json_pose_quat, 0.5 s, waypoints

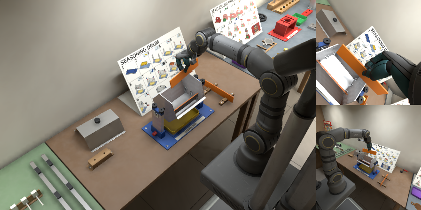R 472 -26 297, -9 -9 -99, 99 11 -10, 0, tips 12 34 104, 19 45 105, 6 44 105. Base. Camera -169 741 1116, 50 -48 -72, -70 -72 -1
{"arm": {"position": [0.472, -0.026, 0.297], "rotation": [0.005, -0.664, -0.745, 0.062], "gripper": 0.000, "thumb": [0.012, 0.034, 0.104], "index": [0.019, 0.045, 0.105], "middle": [0.006, 0.044, 0.105]}, "base": [0.000, 0.000, 0.000]}

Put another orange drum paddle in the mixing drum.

{"arm": {"position": [0.467, 0.000, 0.265], "rotation": [0.000, -0.706, -0.708, -0.001], "thumb": [0.014, 0.063, 0.088], "index": [0.016, 0.029, 0.096], "middle": [0.003, 0.028, 0.095]}}
